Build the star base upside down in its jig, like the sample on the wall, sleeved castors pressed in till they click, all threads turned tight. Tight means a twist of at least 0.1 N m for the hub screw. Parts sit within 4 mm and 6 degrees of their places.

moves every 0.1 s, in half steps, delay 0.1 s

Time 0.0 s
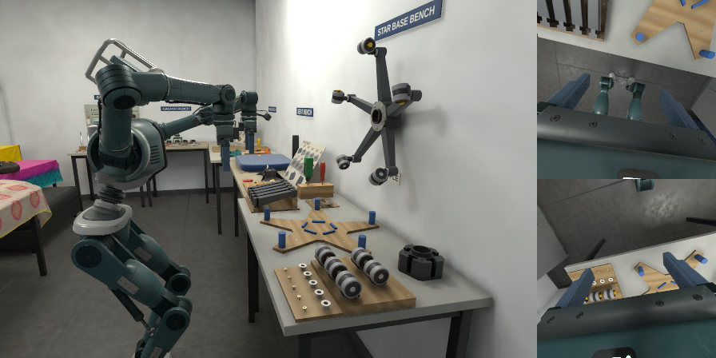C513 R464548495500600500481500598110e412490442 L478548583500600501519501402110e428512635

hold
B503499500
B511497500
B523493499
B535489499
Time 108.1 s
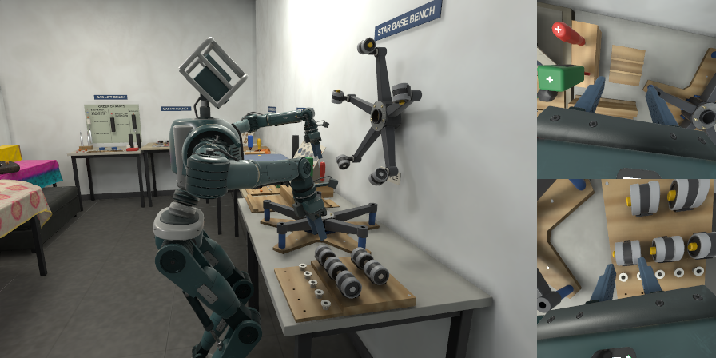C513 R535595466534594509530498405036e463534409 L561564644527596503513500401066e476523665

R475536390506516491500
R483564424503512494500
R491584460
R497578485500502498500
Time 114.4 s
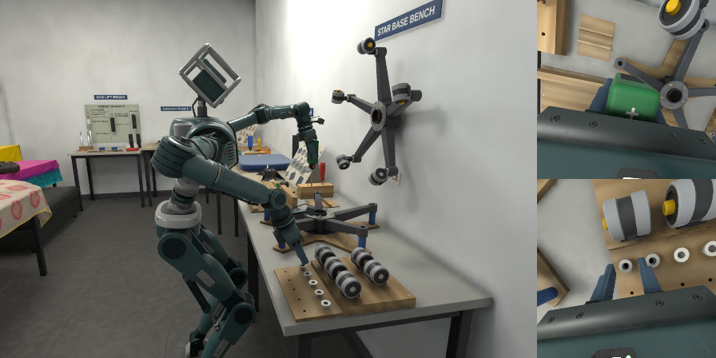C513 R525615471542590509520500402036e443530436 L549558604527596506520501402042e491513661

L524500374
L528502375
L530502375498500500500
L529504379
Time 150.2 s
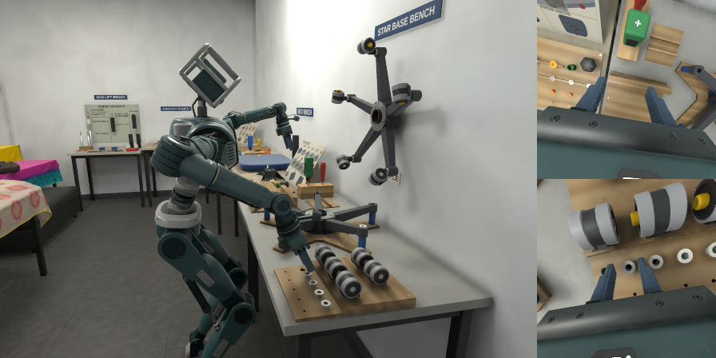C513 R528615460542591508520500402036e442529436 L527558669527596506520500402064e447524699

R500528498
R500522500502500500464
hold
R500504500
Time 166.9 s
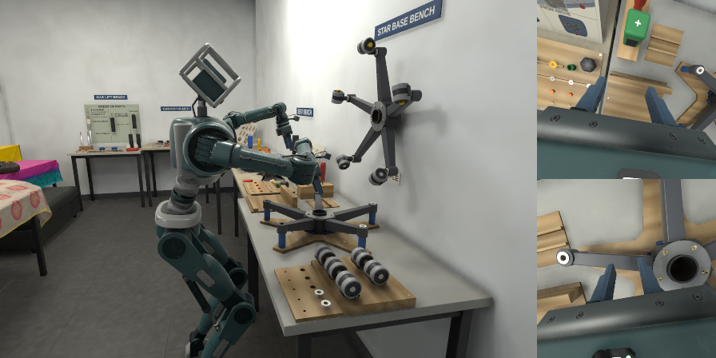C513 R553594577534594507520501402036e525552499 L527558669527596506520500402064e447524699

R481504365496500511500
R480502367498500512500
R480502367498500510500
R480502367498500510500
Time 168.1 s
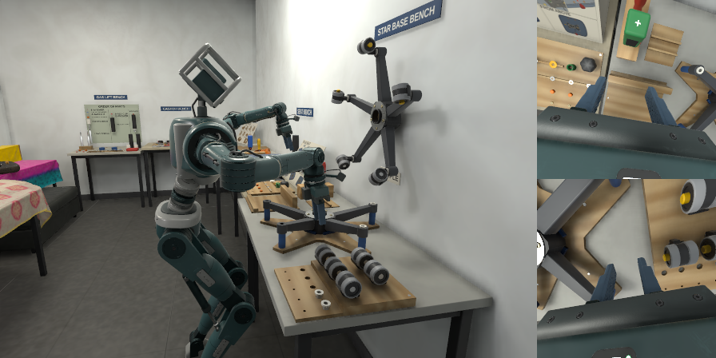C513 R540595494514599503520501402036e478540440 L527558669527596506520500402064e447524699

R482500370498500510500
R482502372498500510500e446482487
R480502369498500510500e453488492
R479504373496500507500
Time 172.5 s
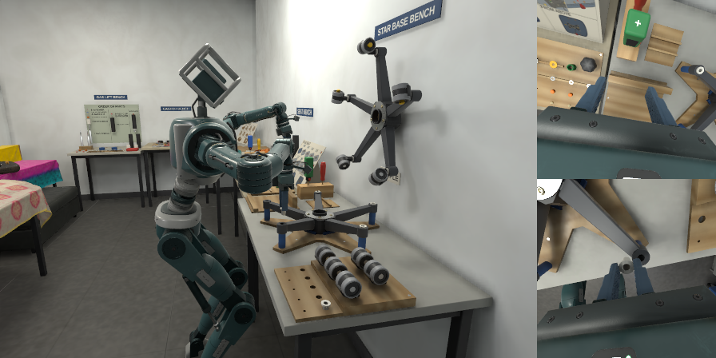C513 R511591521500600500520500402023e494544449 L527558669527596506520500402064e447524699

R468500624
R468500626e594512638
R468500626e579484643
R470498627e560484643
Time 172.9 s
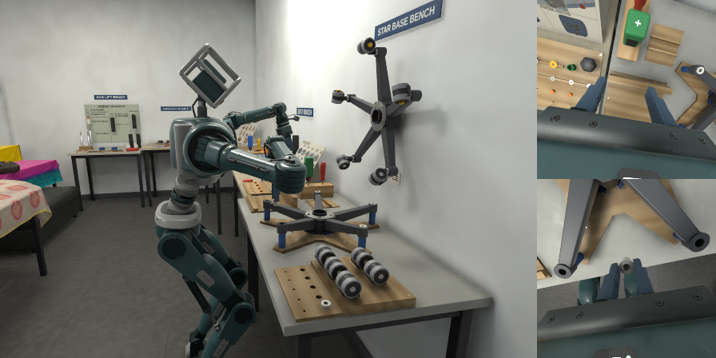C513 R504591547500600499520499402023e517550475 L527558669527596506520500402064e447524699

R469498622e543492639
R471502610e525490628
R480512578e514480580
R489520545e503490544
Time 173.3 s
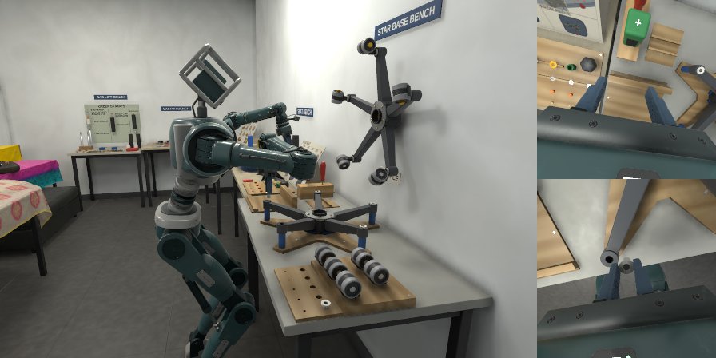C513 R498591572500600499520499402023e527547505 L527558669527596506520500402064e447524699

R496518518e501498513
Re499502504
hold
hold
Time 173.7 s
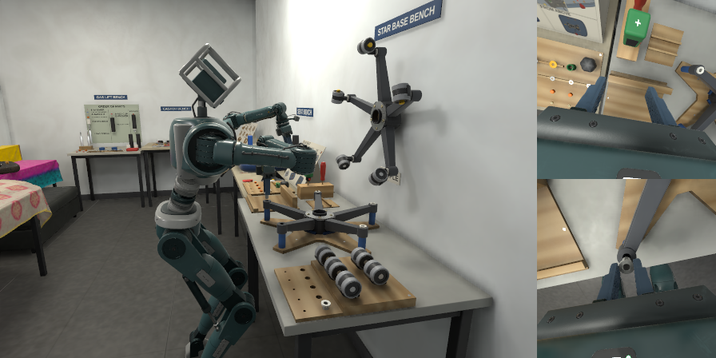C513 R496594578500600500520500402023e527545511 L527558669527596506520500402064e447524699

hold
hold
R500504498
R502510498
R502512498
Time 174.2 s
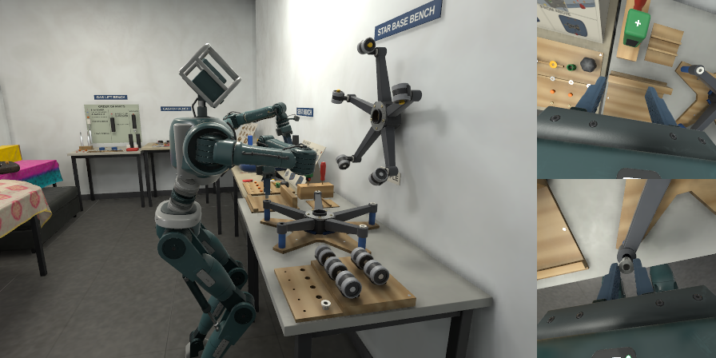C513 R496594578500600500520500402023e527546510 L527558669527596506520500402064e447524699

R500510500
R500510500
R500512500
hold
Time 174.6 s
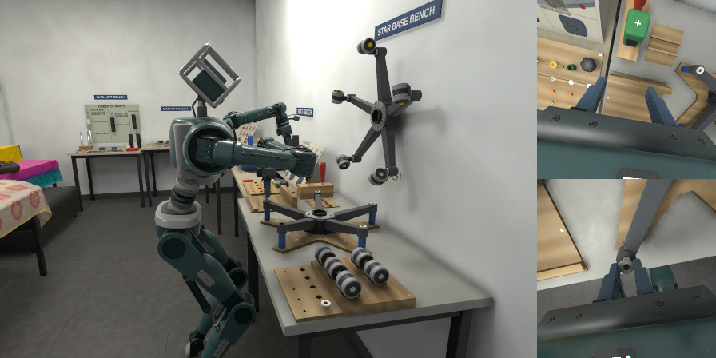C513 R497596578500600500520500402023e527547510 L527558669527596506520500402064e447524699

hold
R500500500
hold
R500502500
R500508500
R500514500
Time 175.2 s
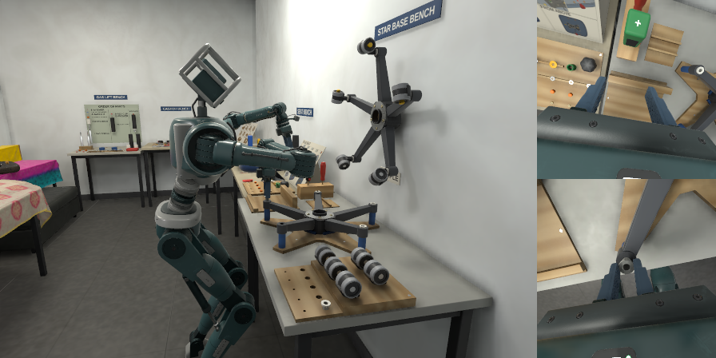C513 R497598578500600500520500402023e527548510 L527558669527596506520500402064e447524699

R500518500
R500516500500500500513
R500510500
hold
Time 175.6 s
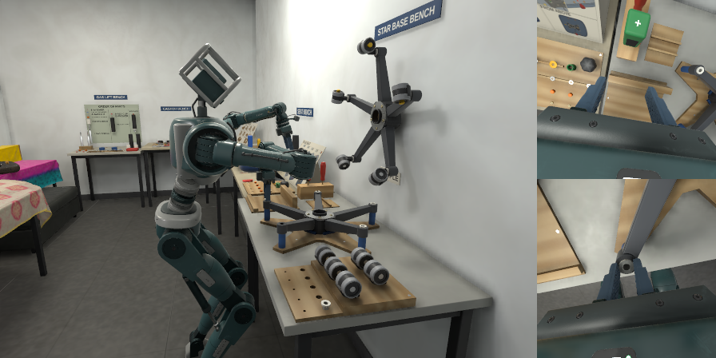C513 R497601578500600500520500402027e527549510 L527558669527596506520500402064e447524699

hold
R500496500
R500482500
R501466494
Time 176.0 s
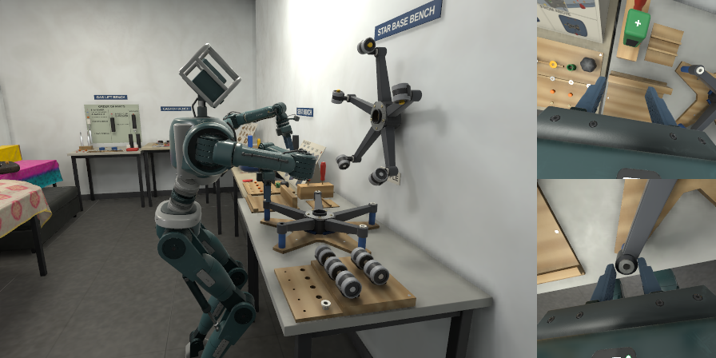C513 R497601578500600500520500402036e527550510 L527558669527596506520500402064e447524699

R510466463
R519474426
R526488395
R529496379
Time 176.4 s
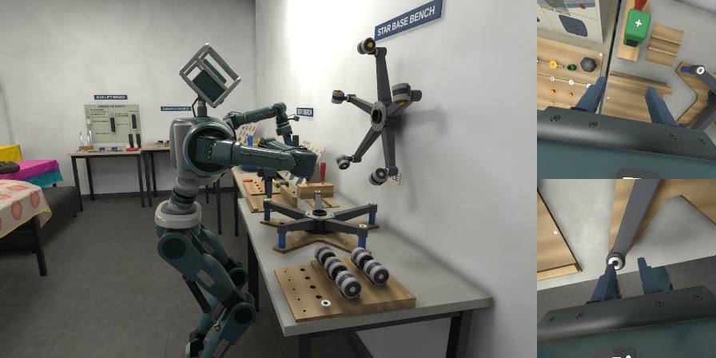C513 R499595571500600500520500402036e526546501 L527558669527596506520500402064e447524699

R530502373
R532502376
R532502374
R530500373
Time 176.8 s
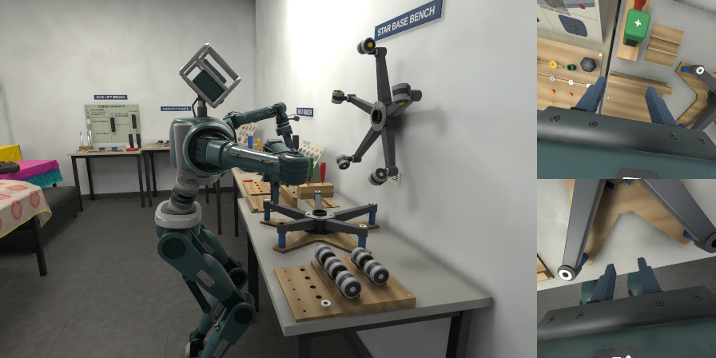C513 R505594545500600500520500402036e515545470 L527558669527596506520500402064e447524699

R530500373
R530500373
R530502373
R532500374
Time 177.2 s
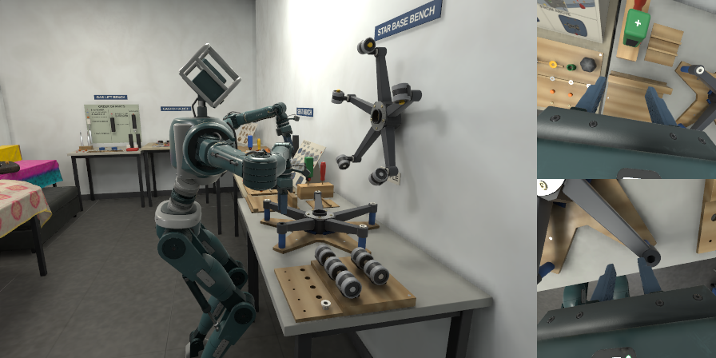C513 R511594518500600501520501402036e490541446 L527558669527596506520500402064e447524699

R532500374
R530500373
R530500373
R530502375e435490487
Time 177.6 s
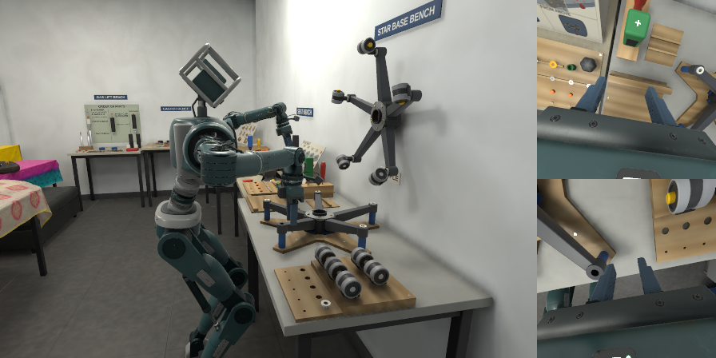C513 R518595492499600501520501402036e467536437 L527558669527596506520500402064e447524699

R530502373e450496494
R530500375e466498497
R530500375e480498498
R530500375e492498500
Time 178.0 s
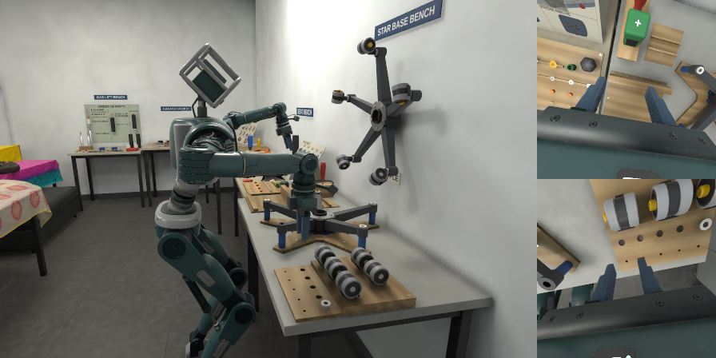C513 R524595465500600501520501402036e456534435 L527558669527596506520500402064e447524699

R530502375e504504499
R531506380
R528524392
R523546409
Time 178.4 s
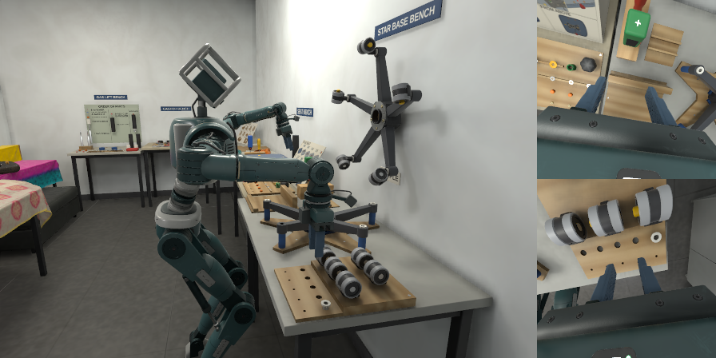C513 R530595439500600501520501402036e456535435 L527558669527596506520500402064e447524699

R518570442
R512584472
R506576493
R502554500
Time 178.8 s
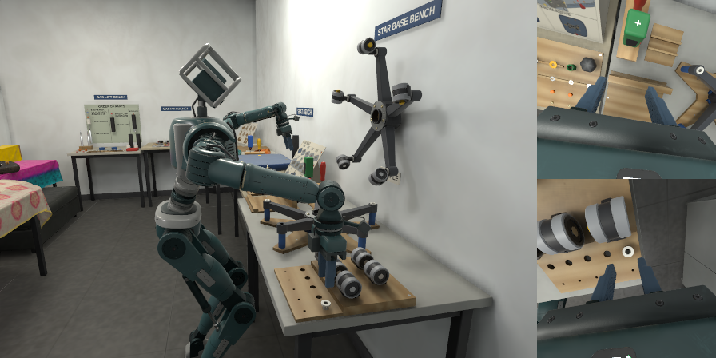C513 R534608425500600501520501402036e462536436 L527558669527596506520500402064e447524699

R500528502
hold
hold
hold
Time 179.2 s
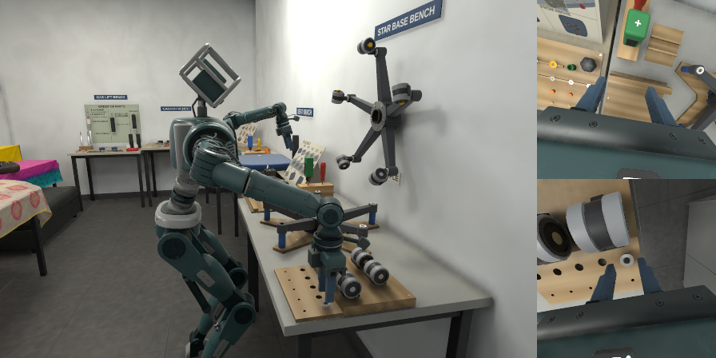C513 R534616425500600500520500402036e464536436 L527558669527596506520500402064e447524699

R502512500
R502524498498500498500
R502528498
R500524500500500500464
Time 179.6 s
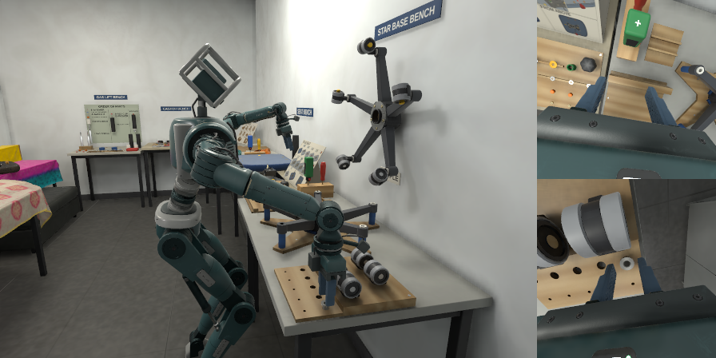C513 R534619425501600500520499402036e465537437 L527558669527596506520500402064e447524699

hold
R500504500
hold
R500498500
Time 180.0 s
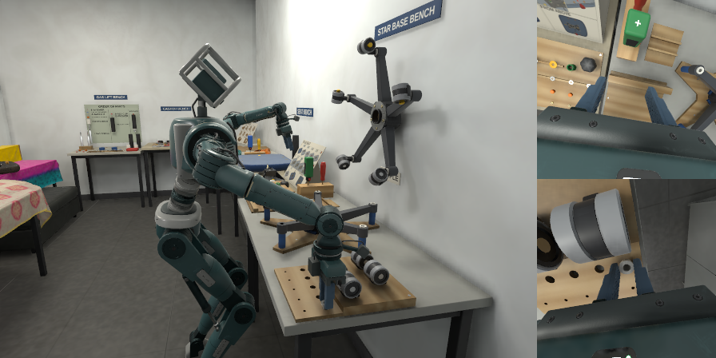C513 R534621425500600500520500402023e466537437 L527558669527596506520500402064e447524699

R500486500
R500470500
R500454500
R500440500
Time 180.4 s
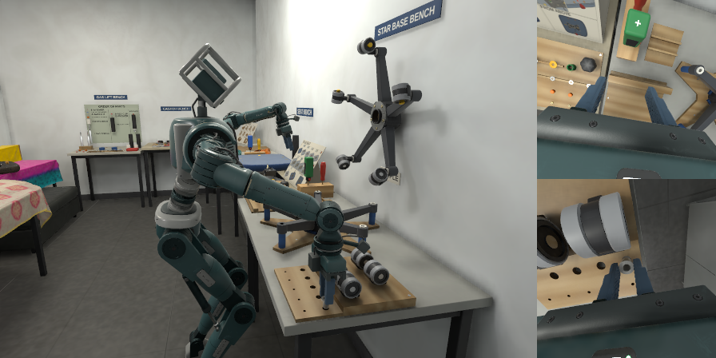C513 R534617425500600500520500402022e465537437 L527558669527596506520500402064e447524699

R500420502
R496406507
R490408529
R484420558e475500495
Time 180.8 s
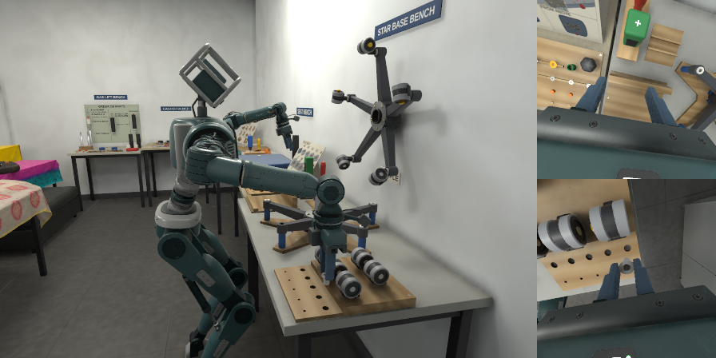C513 R534600426501600500520500402022e461535436 L527558669527596506520500402064e447524699

R476450589
R471478610
R467498622
R466502624
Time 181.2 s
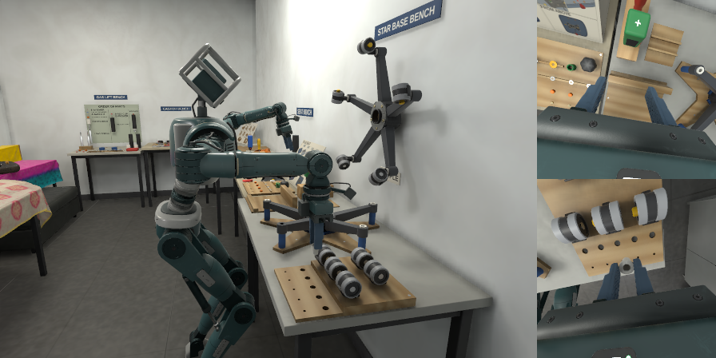C513 R529590445501600499520499402022e454534435 L527558669527596506520500402064e447524699

R466502626
R466502624
R466502624
R466502626
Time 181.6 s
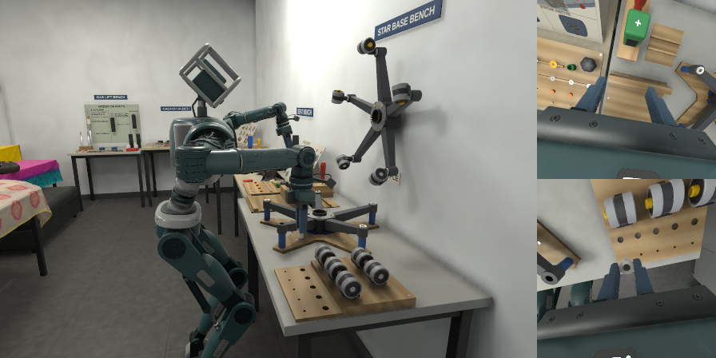C513 R521590471501600499520499402022e454533435 L527558669527596506520500402064e447524699

R466502626
R466502626
R469500620
R472502608
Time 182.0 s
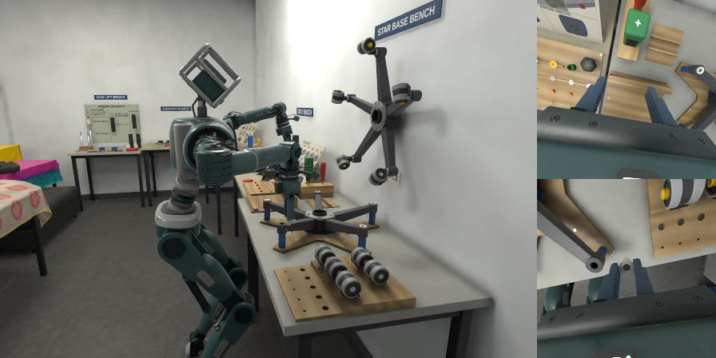C513 R514590497501600499520499402022e467535437 L527558669527596506520500402064e447524699

R478514577e571512523
R487522542
R496516518
hold
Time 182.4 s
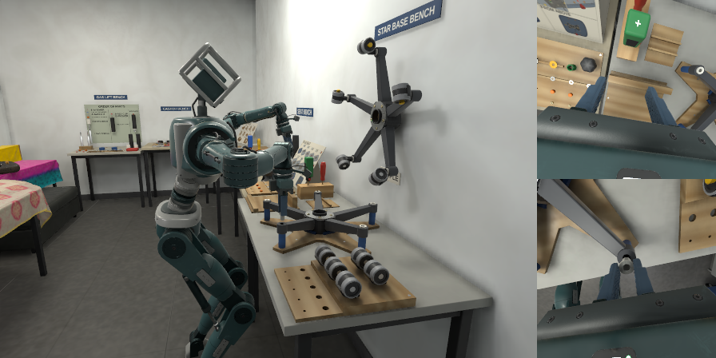C513 R510593511500600499520499402022e481538442 L527558669527596506520500402064e447524699

hold
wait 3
R500500498
hold
hold
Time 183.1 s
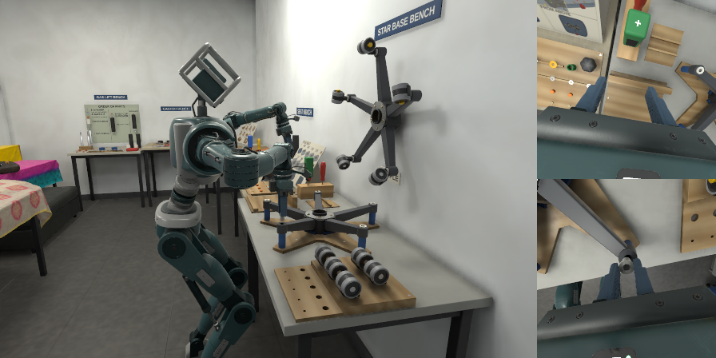C513 R510594511500600500520500402022e482539442 L527558669527596506520500402064e447524699

hold
R500506498
R499512496
R499512496
R500510498
